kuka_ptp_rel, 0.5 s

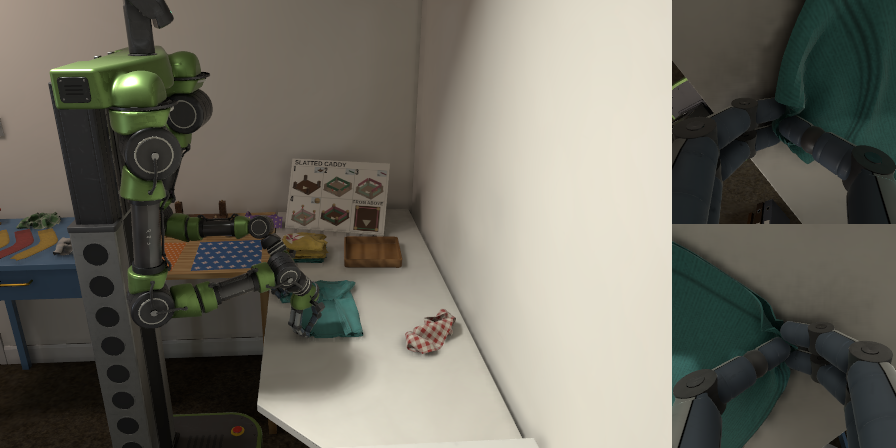R joints -23 -13 111 12 -59 160, 408 -60 13, 0 0 -100, -77 -64 0, 0, tips 0 -4 140, 12 6 143, -12 7 144. L joints -6 -29 122 20 -57 148, 334 163 13, 1 0 -100, 85 -53 1, 0, tips 0 5 140, 12 -7 143, -12 -8 143. Torso joints 641. Base. Camera 426 -1431 914, 5 92 -38, 100 -5 0

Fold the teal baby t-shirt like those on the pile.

R: PTP_REL {A1 -0.10, A2 0.33, A3 -0.25, A4 -0.08, A5 -0.06, A6 0.14}
R: GRIP(0.2)
R: SET_thumb({thumb_x 0.0, thumb_y 1.9, thumb_z -1.4})
R: SET_index({index_x 0.0, index_y -2.3, index_z -1.3})
R: SET_middle({middle_x 0.0, middle_y -2.5, middle_z -1.0})
L: PTP_REL {A1 -0.24, A2 0.26, A3 0.04, A4 -0.23, A5 -0.20, A6 0.40}
